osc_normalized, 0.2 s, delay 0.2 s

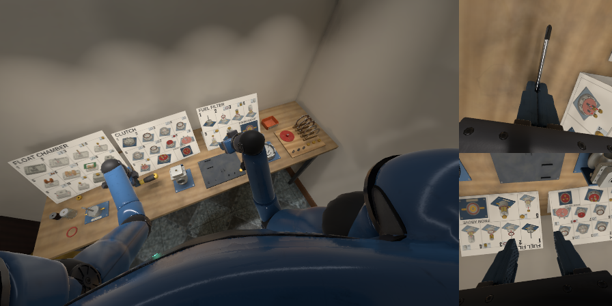R 486 -90 381, 62 20 -76, -32 95 -1, 54. L 521 430 92, 5 2 -100, 97 25 6, 5. Base. Camera 98 -15 914, 53 -11 -84, -21 -98 0

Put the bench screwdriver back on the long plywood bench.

[0.000, 0.000, 0.000, 0.000, 0.000, 0.000, -0.16, -0.003, 0.049, -0.107, -0.004, 0.037, 0.000, 1.00, 0.000, 0.000, 0.000]
